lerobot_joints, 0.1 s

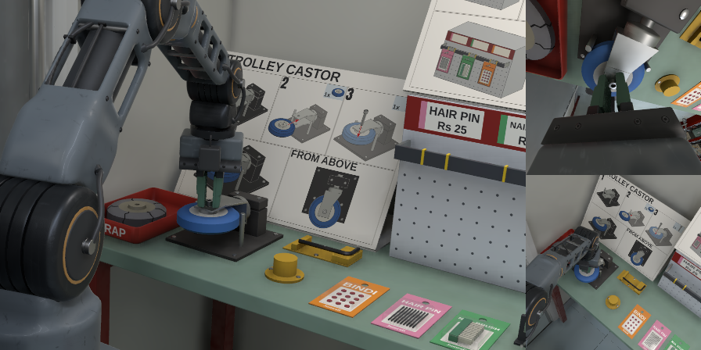R joints -17 40 81 0 58 165, 576 155 907, 1 0 -100, 52 -85 0, 13. Torso joints 460. Camera -504 -614 1342, 81 51 -28, 54 -84 6
{"j1.pos": -16.7, "j2.pos": 40.4, "j3.pos": 80.8, "j4.pos": 0.0, "j5.pos": 58.3, "j6.pos": 165.1, "grip.pos": 14, "t1.pos": 460.0}

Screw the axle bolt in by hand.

{"j1.pos": -16.7, "j2.pos": 40.4, "j3.pos": 80.8, "j4.pos": 0.0, "j5.pos": 58.3, "j6.pos": 165.1, "grip.pos": 29, "t1.pos": 460.0}
